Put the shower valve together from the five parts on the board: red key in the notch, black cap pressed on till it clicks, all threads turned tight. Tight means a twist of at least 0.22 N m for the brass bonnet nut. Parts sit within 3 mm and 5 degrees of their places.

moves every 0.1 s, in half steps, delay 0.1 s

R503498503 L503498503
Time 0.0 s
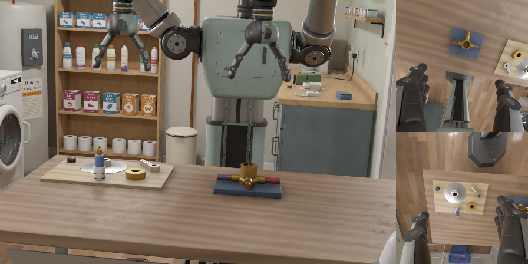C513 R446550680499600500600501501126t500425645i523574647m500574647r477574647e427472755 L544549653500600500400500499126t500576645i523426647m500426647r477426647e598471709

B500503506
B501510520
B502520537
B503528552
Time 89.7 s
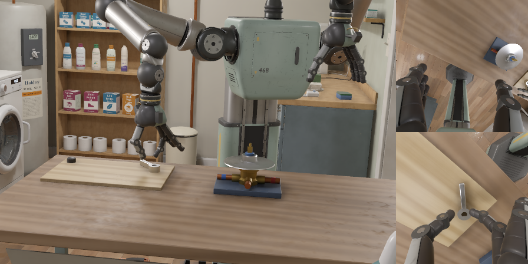C513 R468613668500600501582500558027t500477645i523600632m500521646r477598634e432510724 L598549657500600500404500473126t500576645i523426647m500426647r477426647e635471726

R502502505t500503500i500503497m500498500r500505495
R503518508t500503499i500502498m500495499
R504532510t500501500i500503497m500500501
R503534508t500503500m500498500
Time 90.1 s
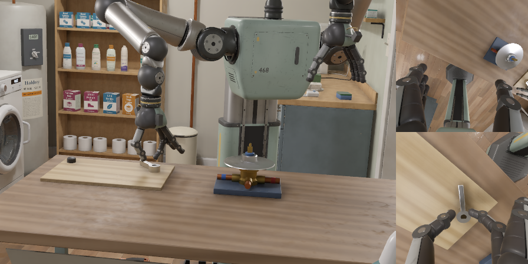C513 R469617669500600501582500558022t500479644i523599632m500519646r477598634e431512724 L598549657500600500404500473126t500576645i523426647m500426647r477426647e635471726

R503528503t500504501m500496501
R501514503m500495500
R501502503t500505500m500495500
Rt500506500m500494500
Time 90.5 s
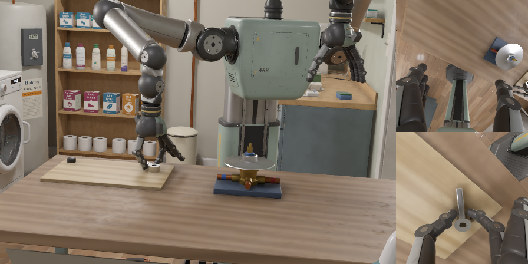C513 R469621669500600501582500557015t500483645i523599632m500515647r477598634e431515723 L597549657500600500404500473126t500576645i523426647m500426647r477426647e635471726

Rt500506500m500495500
Rt500503500m500495500
Rt500506497i500503497m500491496
Rt500517491i500501499m500475486r500502498
Rt500527485i500498502m500461474r500499501
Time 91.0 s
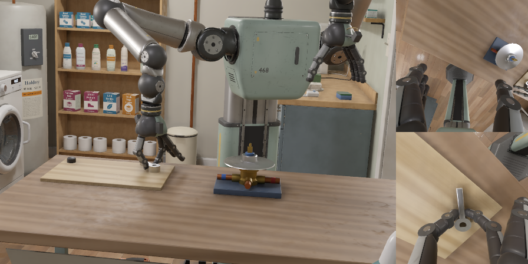C513 R469621669500600501582500557008t500486645i523599633m500511647r477598634e431515723 L598549657500600500404500473126t500576645i523426647m500426647r477426647e635471726

Rt500529483i500495504m500459470r500496503
Ri500494504m500459470r500495503
Ri500494504r500495503
Ri500495503r500493504
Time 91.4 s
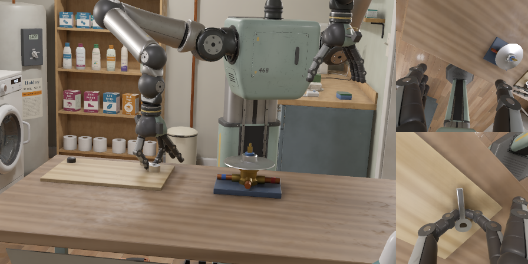C513 R469621669500600501582500557005t500488644i523594637m500511646r477593637e431515723 L598549657500600500404500473126t500576645i523426647m500426647r477426647e635471726

R504490501i500493504r500493504
R509472499498504499500i500493504r500493504
R523456496498510499500i500493504r500493504e508482497
R550452488500516500500i500494503r500493503e522476468
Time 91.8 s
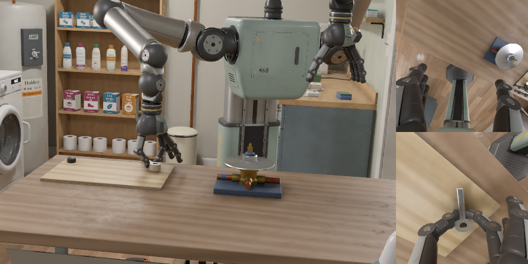C513 R470618669500600500583500556005t500488644i523585642m500511646r477584642e431512723 L597549657500600500404500473126t500576645i523426647m500426647r477426647e635471726

R574454478502522501500e531474444
R592454470500526500500e549458431
R600452467500528500500i500497501m500458470r500499501
R607448465500530500500
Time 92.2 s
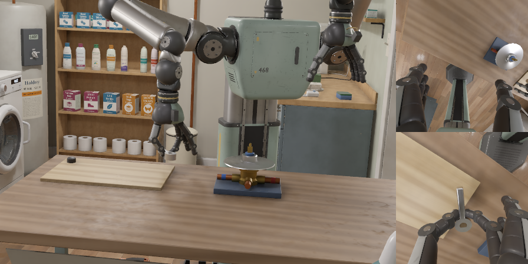C513 R484609664500600500590500543005t500488644i523580644m500511646r477578644e438506713 L598549657500600500404500473126t500576645i523426647m500426647r477426647e635471726

R611446465498530499500
R613446466498530499500e582454440
R613446466498532499500e583462445
R609448464498532499500e586466453
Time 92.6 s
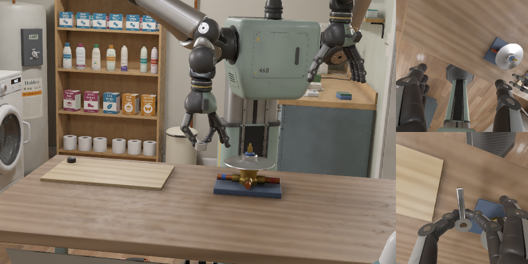C513 R510598655499600500598501519005t500488644i523578645m500511646r477578645e460491696 L598549657500600500404500473126t500576645i523426647m500426647r477426647e635471726

R610448463498532499500e580484451
R604452467499530497500e571500451
R591460472499526497500e568498460
R561484482500518500500
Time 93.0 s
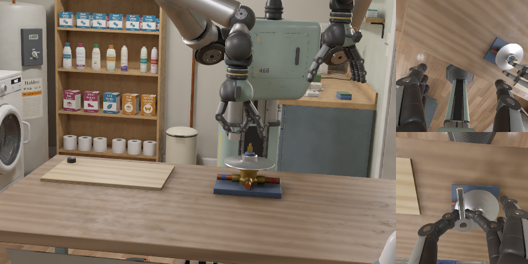C513 R531589648500600500600500498005t500488644i523578645m500511646r477578645e473489688 L598549657500600500404500473126t500576645i523426647m500426647r477426647e635471726

R533510492500510500500
R513516499
hold
hold
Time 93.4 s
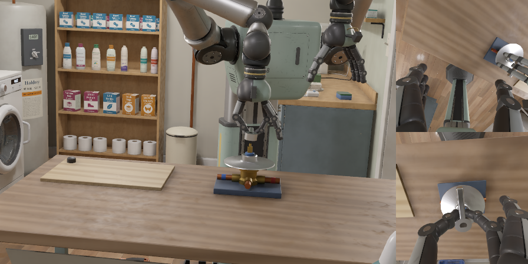C513 R540589645500600500599500489005t500488644i523578645m500511646r477578645e481489684 L598549657500600500404500473126t500576645i523426647m500426647r477426647e635471726

hold
R501496503498500499500
R500500500499498493500
R496504499500496485500
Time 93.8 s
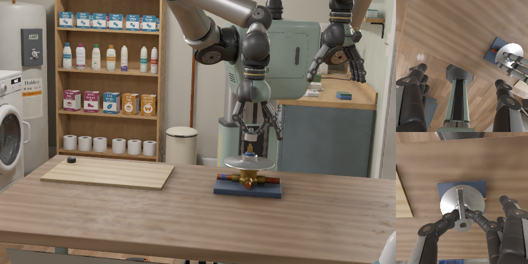C513 R540589645500600500599500489005t500488644i523578645m500511646r477578645e480489684 L598549657500600500404500473126t500576645i523426647m500426647r477426647e635471726

R496508500500496489500
R497510503500498496500
R501510503
R503508503
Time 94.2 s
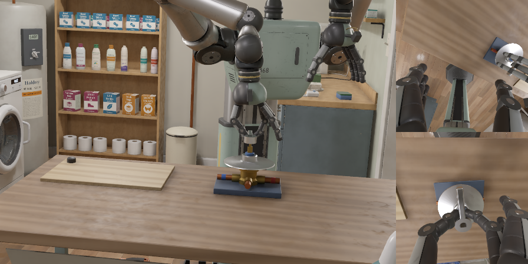C513 R539592644508600500599492491005t500488644i523578645m500511646r477578645e475493685 L597549657500600500404500473126t500576645i523426647m500426647r477426647e635471726

R503506503
R501508503
R501508503
R501508503
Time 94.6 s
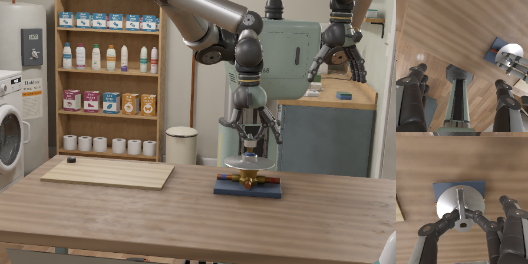C513 R539594644507600500599493492005t500488644i523578645m500511646r477578645e475493684 L598549657500600500404500473126t500576645i523426647m500426647r477426647e635471726

R501508503
R501510503
R501510503
R501508503
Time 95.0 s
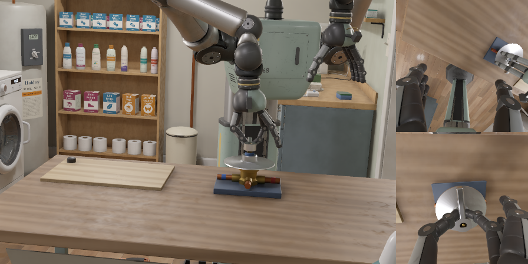C513 R539597644508600500599492491005t500488644i523578645m500511646r477578645e475495683 L598549657500600500404500473126t500576645i523426647m500426647r477426647e635471726

R501508503
R501508503
R501496503
R501496503
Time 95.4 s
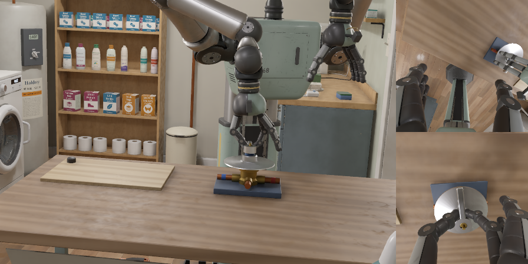C513 R539598644508600499599492492005t500488644i523578645m500511646r477578645e475495682 L598549657500600500404500473126t500576645i523426647m500426647r477426647e635471726

hold
hold
hold
hold
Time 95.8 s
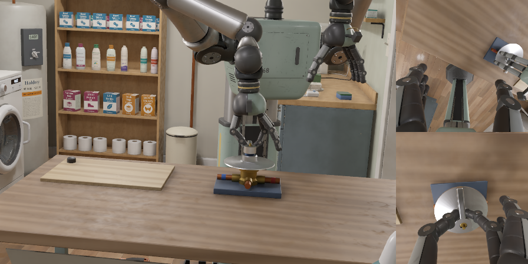C513 R539598644508600500599492491005t500488644i523578645m500511646r477578645e475495683 L598549657500600500404500473126t500576645i523426647m500426647r477426647e635471726

hold
R503498503500504500500
R503498503500508500500t500521490m500466479
Rt500507497m500487495
Rt500499500m500500501
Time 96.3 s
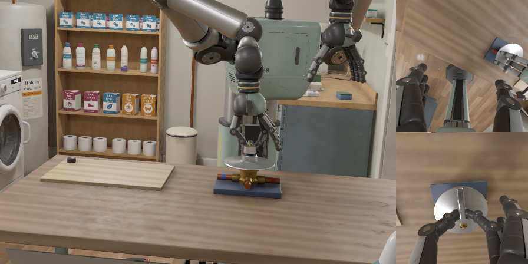C513 R539598644508600499599492489005t500488644i523578645m500511646r477578645e475495682 L598549657500600500404500473126t500576645i523426647m500426647r477426647e635471726

Rm500501500
hold
Rt500500499m500500499
R501496503t500497499m500502499
R501488503t500492500i500508496m500507499r500508496
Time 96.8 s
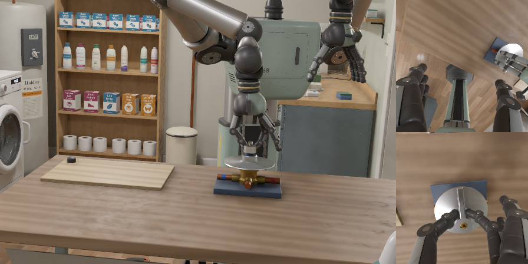C513 R539598644508600499599492488010t500486644i523578645m500514647r477578645e475495683 L598549657500600500404500473126t500576645i523426647m500426647r477426647e635471726

R501478503499500502500t500487500i500516491m500511499r500514492
R499460504t500487501i500517490m500512500r500519488
R486450507500502504500t500488501i500515490m500511501r500513491
R449470518t500493501i500510493r500511492
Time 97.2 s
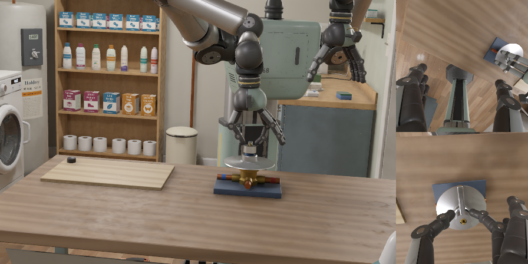C513 R539592644507600499599493488033t500474644i523593636m500525646r477593636e475491685 L598549657500600500404500473126t500576645i523426647m500426647r477426647e635471726

R409496528i500507495r500507495
R383510533m500501500
R376514534501500503500t500499500i500501498e406538551
R378516535500498504500i500502498r500502498e415540556
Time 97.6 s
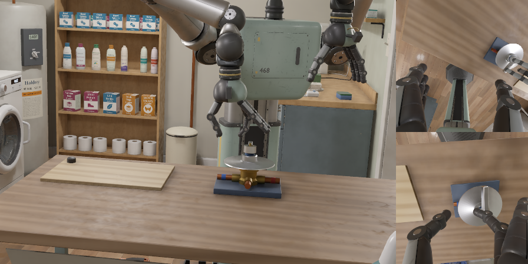C513 R522591649506600499599494487042t500469645i523601631m500529647r477601630e461494693 L598549657500600500404500473126t500576645i523426647m500426647r477426647e635471726

R381516534i500503497e430520567
R380516536i500503498e441508576
R382514536500500504500i500504496e451500577
R383514534i500502498e457508573
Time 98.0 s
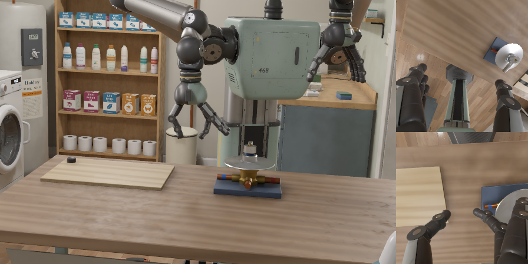C513 R492595657504600500599496488043t500469645i523601631m500529647r477601631e441501713 L598549657500600500404500473126t500576645i523426647m500426647r477426647e635471726

R380514531500500504500e454524572
R381516532500498504500e463518569
R383514533e489478565
R378512535e501460561
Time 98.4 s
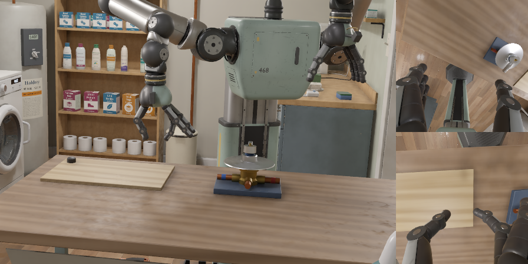C513 R466599664503600500599497490043t500469645i523603629m500529647r477601631e433502729 L597549657500600500404500473126t500576645i523426647m500426647r477426647e635471726

R380512536500500504500e502470553
R380514536e501484541
R378516535e502486533
R376516534499500502500
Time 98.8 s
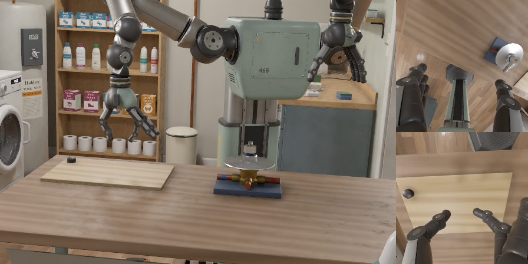C513 R440602671501600501599499490043t500469645i523603629m500529647r477601631e434497739 L598549657500600500404500473126t500576645i523426647m500426647r477426647e635471726

R379516533497498501500
R390518531
R400522529
R433530521
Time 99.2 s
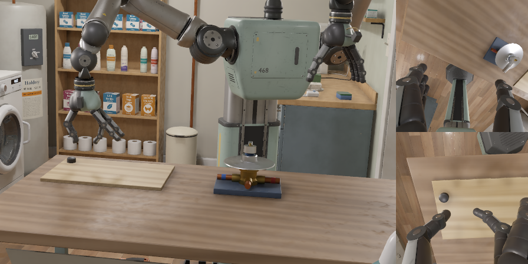C513 R417606677501600500600499491043t500469645i523603629m500529647r477601631e434497742 L597549657500600500404500473126t500576645i523426647m500426647r477426647e635471726

R470536511
R494524504499498502500
R501508503
hold
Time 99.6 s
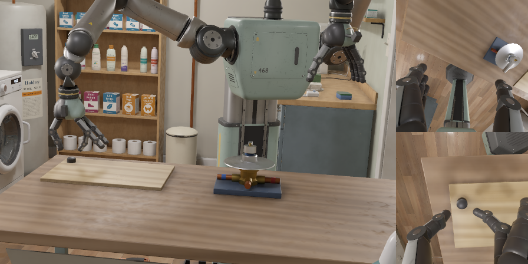C513 R407613679501600500600499492043t500469645i523603629m500529647r477601631e432500740 L597549657500600500404500473126t500576645i523426647m500426647r477426647e635471726

hold
R502512505t500502500m500498500r500502498
R503530508t500504499m500495499
R503536508t500514496i500496503m500480494r500499500
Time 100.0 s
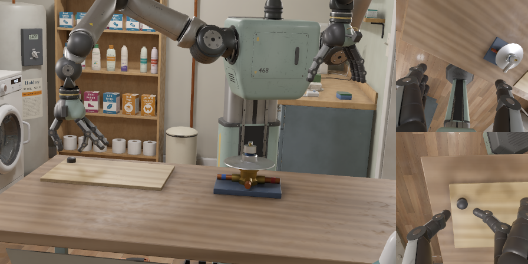C513 R407615680500600500600500492042t500469645i523603629m500529647r477601631e432502740 L598549657500600500404500473126t500576645i523426647m500426647r477426647e635471726

R503530503t500503500i500501500m500498500r500502498
R501516503t500503501i500501499m500499501
Rt500502502m500505503
Rm500502501
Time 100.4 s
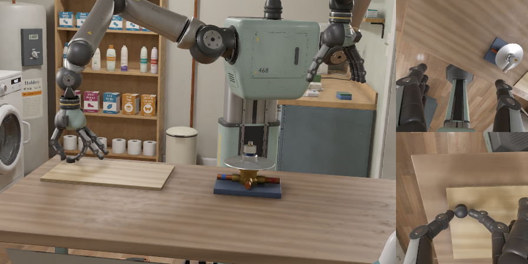C513 R408621680500600500600500492029t500475645i523602629m500522646r477599632e431504739 L597549657500600500404500473126t500576645i523426647m500426647r477426647e635471726

Rt500505500
Rt500505499m500492498
Rt500516494i500496504m500474490r500500499
Rt500501500i500501500m500499500r500503497
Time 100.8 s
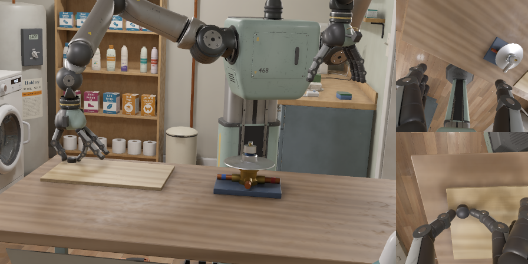C513 R408621680500600500600500492025t500479645i523602629m500522646r477599632e431504739 L598549657500600500404500473126t500576645i523426647m500426647r477426647e635471726

Rt500511496i500497502m500487495r500502498
R504494501t500520491i500496503m500474488r500500499
R511478500t500523489i500493505m500468484r500496503
R523462496t500522490i500495504r500495504
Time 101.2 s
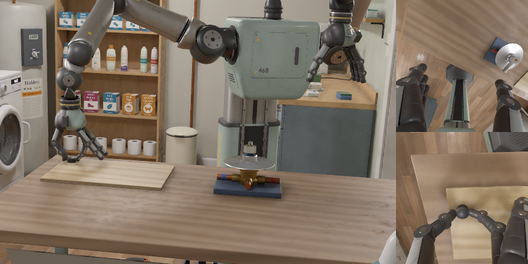C513 R408620680500600500600500492020t500482644i523596635m500520646r477596635e431503740 L598549657500600500404500473126t500576645i523426647m500426647r477426647e635471726

R557458486t500521491i500497502r500496503
R592464475502502501500i500498501
R612470468r500498501
R620470464
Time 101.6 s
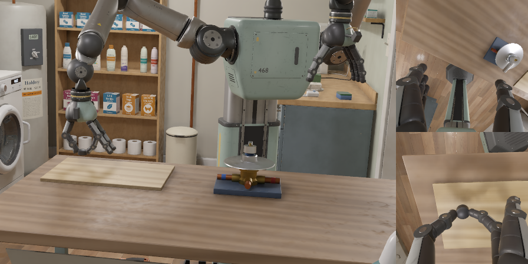C513 R419613677500600500600500491020t500482644i523588640m500520646r477591639e432500740 L598549658500600500404500473126t500576645i523426647m500426647r477426647e635471726

R623470463
R619470466i500504498r500497502
R621470467r500496503
R617470466500502500500
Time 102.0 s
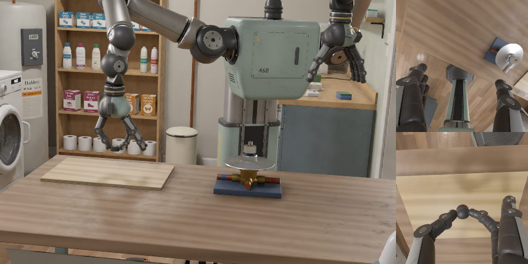C513 R445607668500600500600500491020t500482644i523585642m500520646r477588640e432503735 L598549657500600500404500473126t500576645i523426647m500426647r477426647e635471726

R607474470r500499500e505534435
R593476473i500499500r500503498e522500435
R592474470500500500500e546452434
R608470468i500498501e564434427
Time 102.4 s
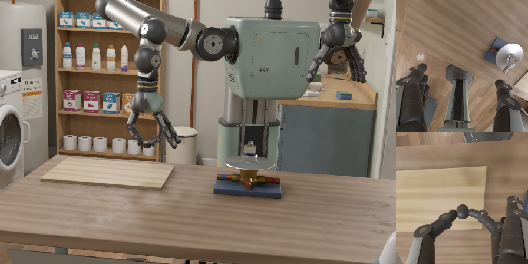C513 R470601660499600500599501489020t500482644i523587641m500520646r477585643e436504718 L597549657500600500404500473126t500576645i523426647m500426647r477426647e635471726

R619468466i500496502r500503498e574440424
R623468463
R623468461498500499500i500496502e583458428
R623468461i500496502
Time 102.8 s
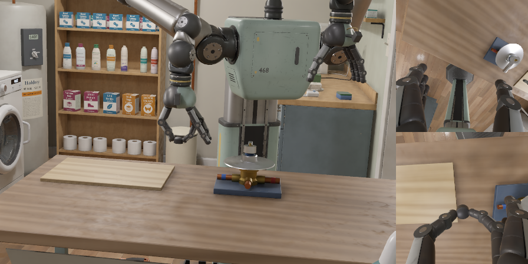C513 R496595652499600501599501489020t500482644i523584643m500520646r477586642e454492702 L598549657500600500404500473126t500576645i523426647m500426647r477426647e635471726

R621468463499502497500
R620468464e583494439
R619468466t500520492i500498501e579508439
R610472467e577512443
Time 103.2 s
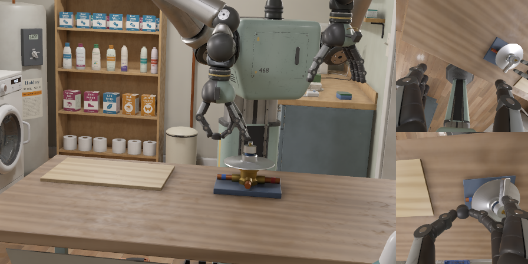C513 R522589644499600500599501488020t500482644i523581644m500520646r477586642e472489689 L598549657500600500404500473126t500576645i523426647m500426647r477426647e635471726

R593484473e570510455
R558508485e548514467
R528520494t500519492i500499500m500470486
hold
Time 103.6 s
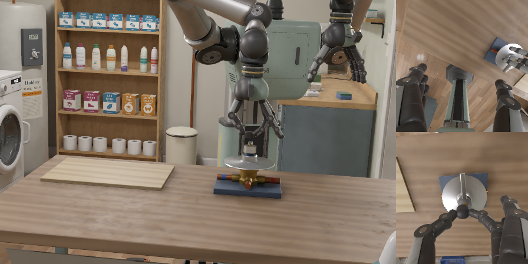C513 R539589638499600501599501488020t500482644i523579645m500520646r477586642e483491682 L598549657500600500404500473126t500576645i523426647m500426647r477426647e635471726

R501502503i500499500
Rt500518492i500499500m500471486
hold
R499498504
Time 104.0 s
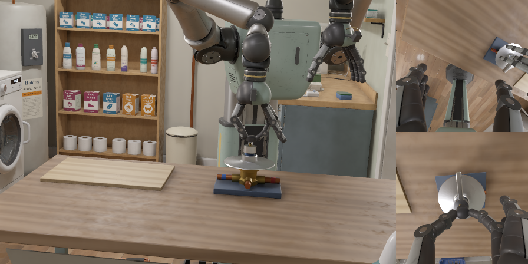C513 R539590638500600500599500488020t500482644i523578645m500520646r477586642e483491682 L597549657500600500404500473126t500576645i523426647m500426647r477426647e635471726

R496502505499500497500
R496506505498500495500
R499508504
R499508502
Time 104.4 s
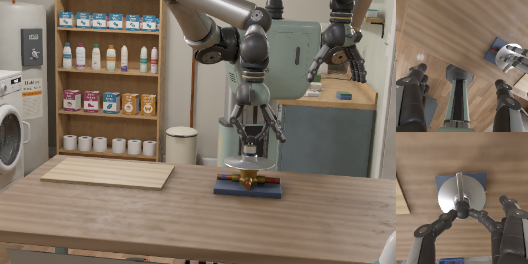C513 R538591639502600499599498488020t500482644i523577645m500520646r477586642e480492682 L598549657500600500404500473126t500576645i523426647m500426647r477426647e635471726

R501510503
R503510503
R501510503
R501510503
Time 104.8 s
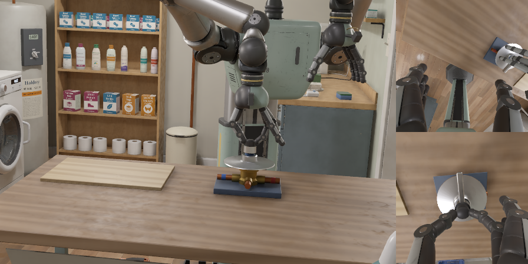C513 R539593638502600499599498488020t500482644i523577645m500520646r477586642e480493681 L598549657500600500404500473126t500576645i523426647m500426647r477426647e635471726

R500512504
R499516504
R499520502t500520491m500469485
R502498501500500500500t500521491m500467484
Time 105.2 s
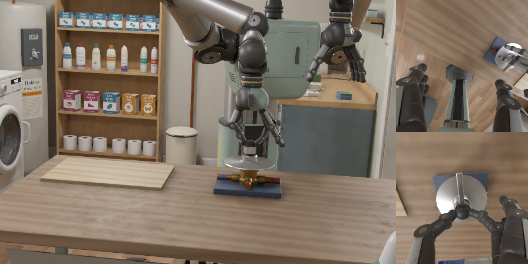C513 R538594638503600499599497488020t500482644i523577645m500520645r477586642e480493681 L598549658500600500404500473126t500576645i523426647m500426647r477426647e635471726

R501496503t500522490
Rm500467484
hold
hold
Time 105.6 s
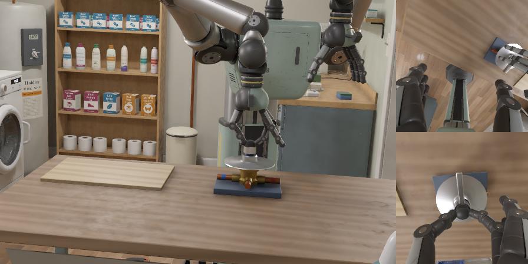C513 R539594638503600499599497488020t500482644i523577645m500519645r477586642e480493681 L598549657500600500404500473126t500576645i523426647m500426647r477426647e635471726

hold
R501494503
R500492504
R500492504
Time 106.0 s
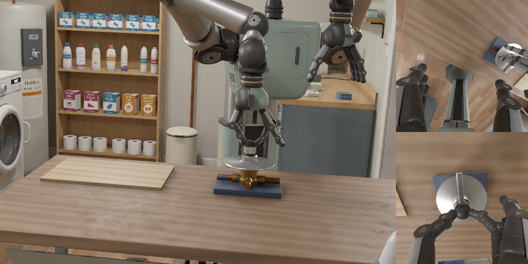C513 R539594638503600499599497488020t500482644i523577645m500520645r477586642e480493682 L598549657500600500404500473126t500576645i523426647m500426647r477426647e635471726

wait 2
R501494503t500512496m500482494r500501499
R501496503t500499500m500499500r500501500
Rm500501500
R501498503502500501500r500501499
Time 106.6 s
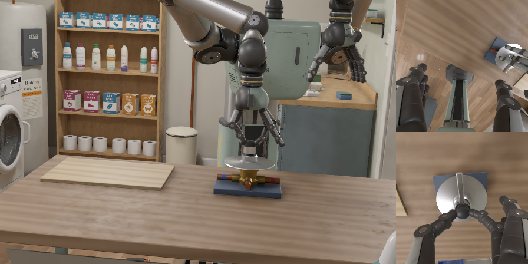C513 R538593638503600499599497488022t500481644i523577645m500521646r477585643e479493682 L598549657500600500404500473126t500576645i523426647m500426647r477426647e635471726

Rt500500499m500500499
R501496503t500499500i500502499
R500476504t500494500i500503499m500504500
R502452505499500502500t500487500i500514493m500509500r500509494
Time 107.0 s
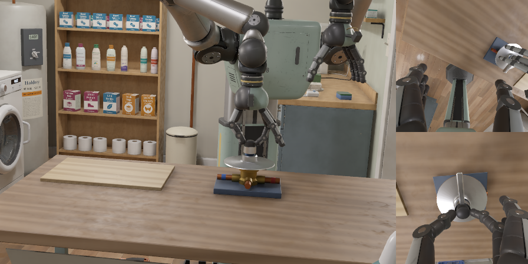C513 R538593638503600500599497488025t500480644i523578645m500523646r477586642e480493682 L598549657500600500404500473126t500576645i523426647m500426647r477426647e635471726

R499432513t500486500i500517491m500513500r500513491
R497422524501500503500t500486500i500515490m500513500
R490424546t500490500i500510492r500508493
R486436566501500503500i500508493m500504501r500505495
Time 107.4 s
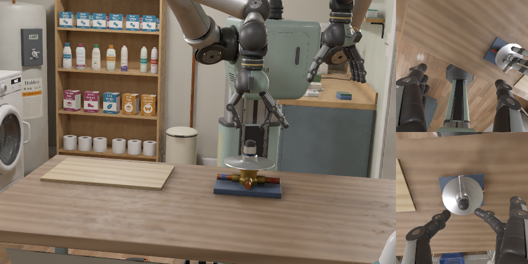C513 R538578642501600500599499488053t500465645i523595636m500536646r477598634e478485689 L598549657500600500404500473126t500576645i523426647m500426647r477426647e635471726

R483448575501500503500e469482535
R483456573i500504497e468488530
R487468559
R492476542r500504496e490486524
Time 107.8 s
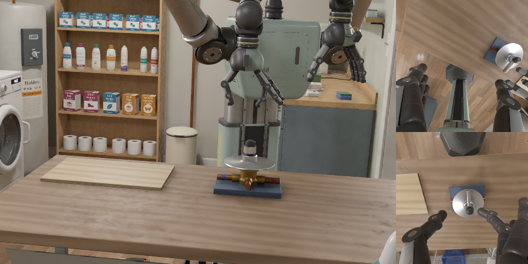C513 R534567657500600500599500488059t500461644i523602629m500538647r477597634e470481697 L597549657500600500404500473126t500576645i523426647m500426647r477426647e635471726

R497488523e503488514
R501496509501500503500
hold
Rr500504497
